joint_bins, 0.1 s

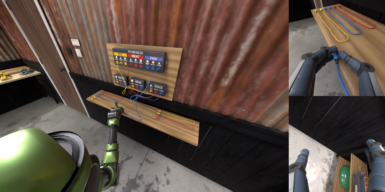R joints 6 -40 132 18 -63 27, 383 -244 738, 85 -24 -47, 23 -63 74, 126, tips 0 -75 146, 12 74 147, -12 74 147. L joints 34 14 100 14 -52 87, 602 626 874, 36 81 -46, 87 -46 -14, 7, tips 0 13 145, 12 -8 145, -12 -15 147. Torso joints 491. Base. Head 27 34. Camera 110 42 1515, 73 38 -57, 46 -89 0

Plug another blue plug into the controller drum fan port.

128 128 128 128 128 128 255 128 128 128 128 128 128 128 128 128 128 128 128 128 128 128 26 128 128 128 128 128 128 128 128 128 128 128 128 128 128 128
